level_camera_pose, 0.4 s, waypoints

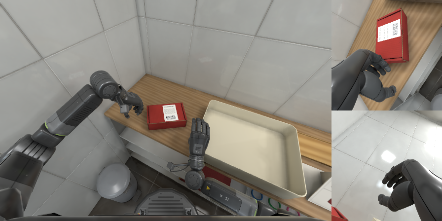R 130 492 331, 13 14 98, 2 -99 14, 24, tips 15 27 124, 21 67 126, 4 66 126, -12 66 121, -27 69 109. L -155 483 379, -24 97 -3, -76 -21 -61, 34, tips 15 -23 124, 21 -71 125, 4 -71 125, -13 -72 122, -28 -74 109. Base. Head 0 50. Camera 1450, 0 77 64, 100 0 0
R532623333513514598502401514024t500500500i500500500m500500500r500500500l500500500 L461621345476597497424479439034t500500500i500500500m500500500r500500500l500500500 B500500500 E500500

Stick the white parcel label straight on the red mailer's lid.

done
